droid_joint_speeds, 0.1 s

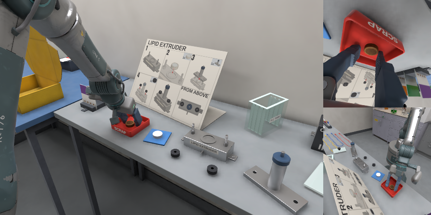R joints -8 29 110 -2 9 13, 666 88 25, 53 7 -85, 3 99 10, 43. Torso joints 32. Camera -7 -267 473, 84 26 -47, 28 -96 -4

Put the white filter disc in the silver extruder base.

[0.02, -0.19, -0.05, 0.10, 0.24, -0.12, 0.53, 0.000]
